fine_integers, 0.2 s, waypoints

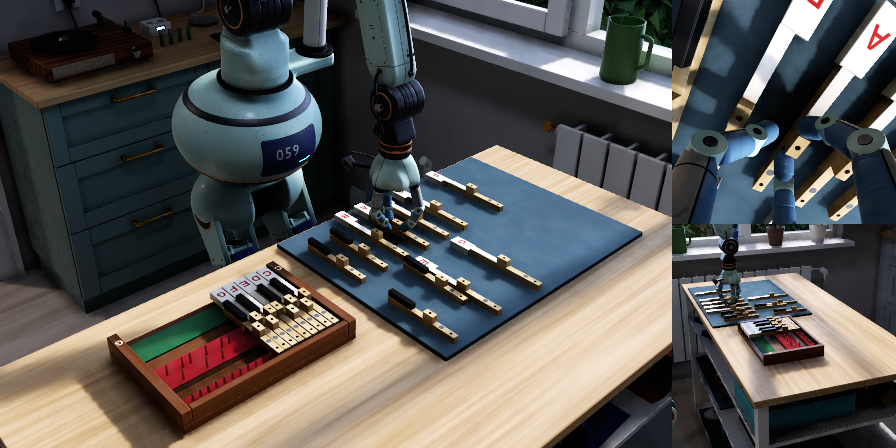R 405 -9 39, -1 0 -100, 0 100 0, 22, tips 0 -14 146, 18 11 147, -19 11 147. Base. Camera 1322 -957 837, -64 56 -52, 66 75 -1
40516,-909,3925,3,-31344,31,2213,0,-1396,14629,1827,1073,14680,-1918,1088,14651,0,0,0

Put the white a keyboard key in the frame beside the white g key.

40509,-904,3929,2,-31343,34,1997,0,-996,14629,1802,1110,14666,-1922,1124,14644,-2,5,0
